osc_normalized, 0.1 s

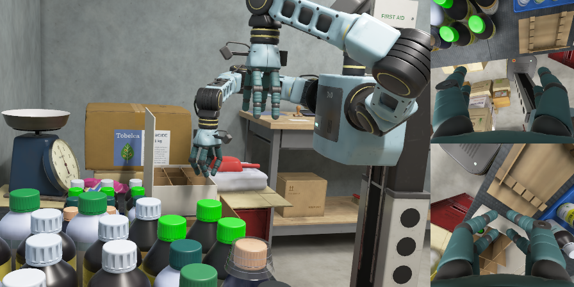R 442 -110 900, 0 0 -100, 73 68 0, 13, tips 19 -14 131, 19 15 131, -19 15 131, -19 -14 131. L 371 289 1137, 0 0 -100, 0 -100 0, 112, tips 19 66 131, 19 -66 131, -19 -66 131, -19 66 131. Base. Camera 565 1209 1226, -11 -98 -18, -99 10 6

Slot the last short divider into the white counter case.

[-0.036, 0.084, -0.019, 0.001, 0.001, -0.105, 0.76, 0.000, 0.000, 0.000, 0.000, 0.000, 0.000, 0.000, 0.000, 0.000, 0.000, 0.000, 0.000, 0.000, 0.000, 0.000, 0.000, 0.000, 0.000, -1.00, 0.000, 0.000, 0.000, 0.000, 0.000, 0.000, 0.000, 0.000, 0.000, 0.000, 0.000, 0.000, 0.000, 0.000, 0.000]
